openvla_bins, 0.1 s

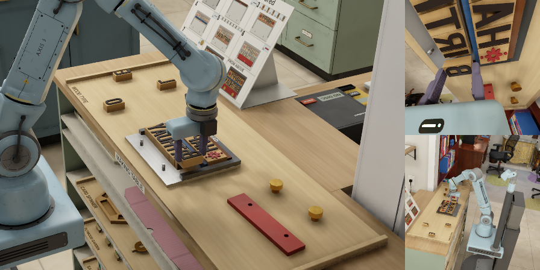R -5 34 1514, -3 87 50, 88 -22 43, 50. Camera 860, 3 -86 -51

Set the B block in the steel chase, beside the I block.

128 131 130 128 128 128 141
